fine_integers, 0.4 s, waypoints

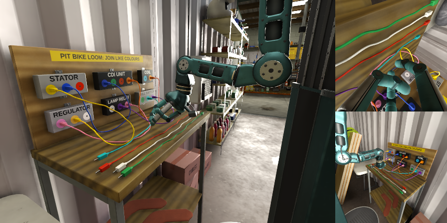R 404 -8 60, 66 36 -66, 58 32 75, 29, tips 0 29 107, 17 10 153, -16 9 152. Base. Camera 203 560 267, 25 -93 -27, -97 -25 -2
40400,-754,5962,12872,21769,9832,2872,0,2931,10667,1706,985,15254,-1643,949,15234,0,0,0

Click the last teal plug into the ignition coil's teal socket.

44677,12212,4512,9316,24541,11039,2918,0,2924,10672,1740,991,15238,-1652,985,15318,11,0,3
